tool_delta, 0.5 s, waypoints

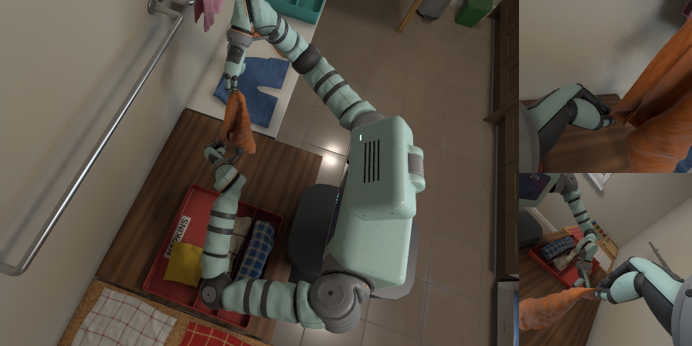R -18 644 500, -7 99 -12, -33 -13 -93, 0, tips 13 34 105, 17 40 105, 5 37 105. L -55 853 442, 31 58 76, 95 -10 -31, 0, tips 12 -36 104, 19 -40 105, 2 -37 105. Base. Camera 1024, 8 92 37, 100 -8 0

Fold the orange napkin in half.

R498478502493497502500t501521491i499486493m499494497 L500504466496478496501t503481491i497513494m502506496 B500500500
